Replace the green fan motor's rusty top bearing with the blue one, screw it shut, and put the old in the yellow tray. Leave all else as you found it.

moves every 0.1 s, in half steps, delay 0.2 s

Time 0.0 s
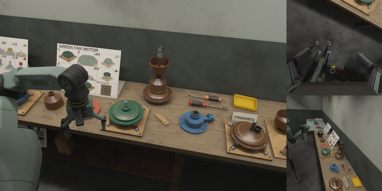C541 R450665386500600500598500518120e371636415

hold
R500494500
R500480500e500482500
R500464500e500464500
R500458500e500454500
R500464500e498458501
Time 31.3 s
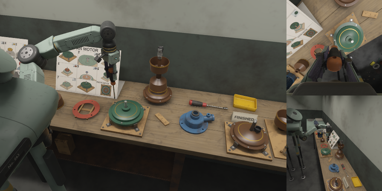C541 R464672485500600500566500425030e379635467

hold
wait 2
R501518496
R502534488
R502536491
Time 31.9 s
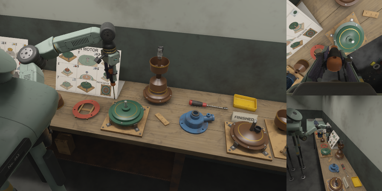C541 R464673485500600500566500425030e379636467

R500524497
R500518500
R500514500500492500500
R500508500500452500500
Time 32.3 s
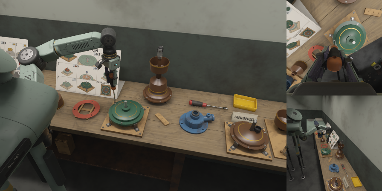C541 R464679483500600500566500425030e378639468

R500508500499408502500
R502508501497384500500e501484493
R502508501500378500500e499488494
R502506501500378500500e502502501
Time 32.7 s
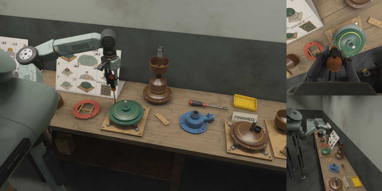C541 R465680483500600500587500450030e377636467

R502506501500378500500e500504503
R502506501500378500500e502508504
R500506503500378500500e500500500
R500506503500376500500e499504502
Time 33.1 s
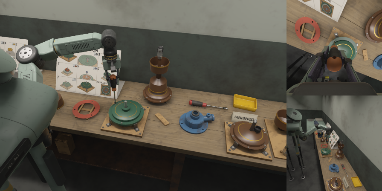C541 R465680483500600500594500533030e378635466

R500506503500380500500e498500499
R499506502500378500500e499504502
R499506502500378500500e498500499
R497506503500378500500e499502502
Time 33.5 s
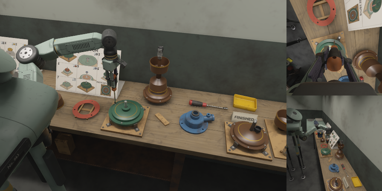C541 R465680484500600500536500593030e378635466

R497506503500380500500e499508504
R499506502500378500500e499504502
R499504502500388500500e498498499
R499498502499446502500
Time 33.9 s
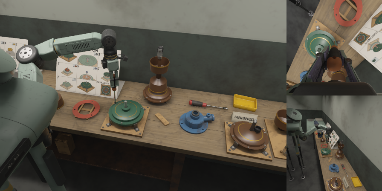C541 R465680484500600500453500588030e378636466

R499492502499510502500
R500492500500566500500
R500494497500600500500
R501500498500614500500
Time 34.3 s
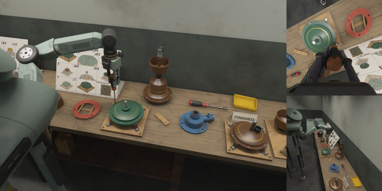C541 R465680484500600500421500562030e378636467

R501500498500616500500
R501500498500616500500e505516507
R501500498500616500500
R500498497500616500500e503498500
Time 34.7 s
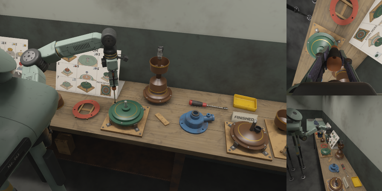C541 R465679484500600500485500599030e379643470

R500500497500614500500e498496499
R498500499500614500500e500500500
R498500499500616500500e500500500
R500500500499616502500
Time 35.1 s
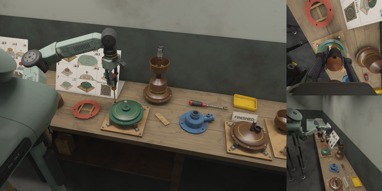C541 R465679484500600500563500578030e379643470

R498498499500614500500e500492497
R498500499500614500500
R497500500500614500500e494490495
R500508500500612500500e497502500
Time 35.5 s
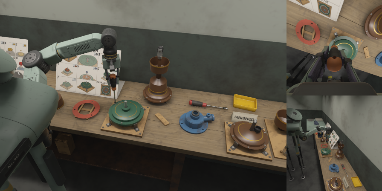C541 R465679483500600500600500506030e379644470

R499510502500594500500e499512504
R500510500500520500500
R500504500500436500500
R501506498500392500500
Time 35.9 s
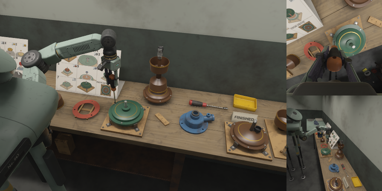C541 R465680483500600500576500435030e379645470

R502506501500382500500e496474489
R502506501499382502500
R502506501499382502500
R502506501500380500500e497476488
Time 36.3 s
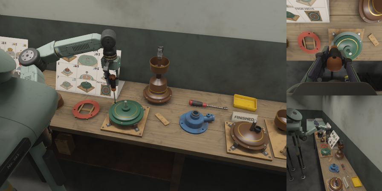C541 R465680483500600501599500488030e378640468

R500506503500380500500e500496497
R500506503500380500500e500500500
R500506503500382500500e502502501
R499506502500380500500e498498499
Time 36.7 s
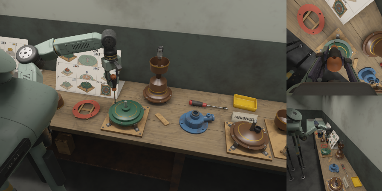C541 R465680484500600500575500566030e378636466

R499506502500382500500e499504502
R499506502500380500500e500500500
R499506502499382502500e500506503
R497506503499382502500e500500500
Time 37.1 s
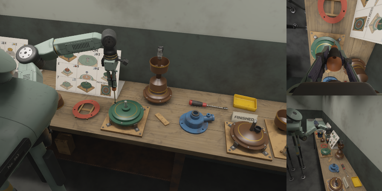C541 R465680484500600500501500600030e378635466

R499506502499380502500e499504502
R497506500500380500500e498500499
R497506500500380500500e499504502
R497506500500382500500e498498499
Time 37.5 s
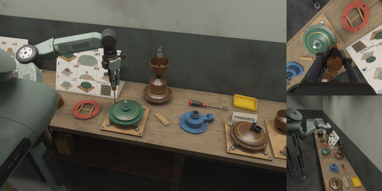C541 R465680484500600500427500568030e378635466

R497506500499382502500e500504503
R498506499499380502500e500500500
R498506499499380502500e499504502
R498506499499380502500e498498499
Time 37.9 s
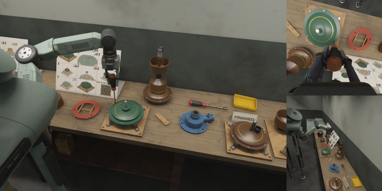C541 R464680484500600500400500491030e377635466

R498506499499388502500e500508503
R498506499499428502500
hold
hold
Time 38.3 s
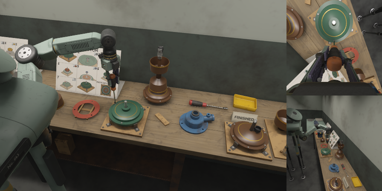C541 R464680484500600500439501421030e377635466

hold
R499498502499518502500
R499492502499542502500
R500492500499576502500
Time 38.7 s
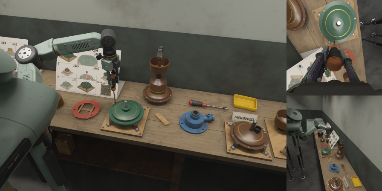C541 R464680484500600501449501414030e377635466

R502496501500604500500e508538519
R502500501500620500500
R502500501500626500500e504524511
R502500501500624500500e505508504
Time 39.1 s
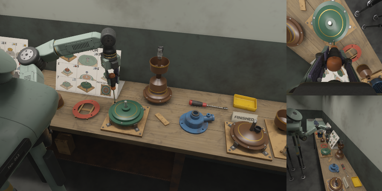C541 R464679484500600500415500448030e378640468

R503498500500624500500e503498500
R503500500500624500500e502502501
R503500500500624500500e502502501
R501500498500624500500e500500500
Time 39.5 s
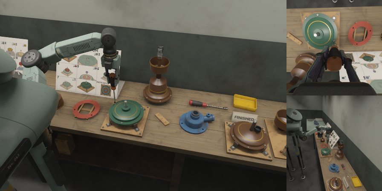C541 R465679484500600500406500535030e379643470

R501500498500626500500e500500500
R501498498500624500500e498496499
R501500498500624500500
R500500497500628500500e498496499
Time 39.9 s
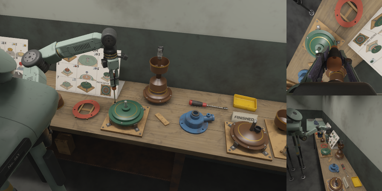C541 R465679484500600500469500595030e379643470

R500500497499626502500
R498498499499626502500e498490496
R500500500498626499500
R498500499500622500500e497496497
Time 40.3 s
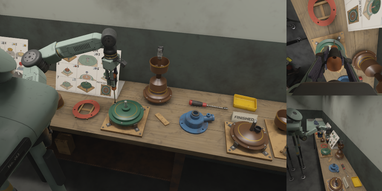C541 R465679484500600500554500584030e379644470

R498500499500624500500e498500499
R498498499500624500500e498490496
R498500499500624500500e502502501
R497506500500618500500e496498499
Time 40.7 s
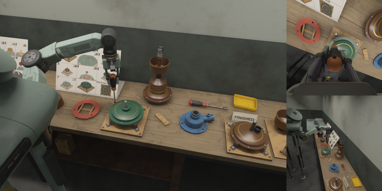C541 R465679483500600500600500510030e379643470

R499512502500596500500e498498499
R499510502500520500500e495486493
R500504500500436500500e496474489
R502504501500390500500e498478490
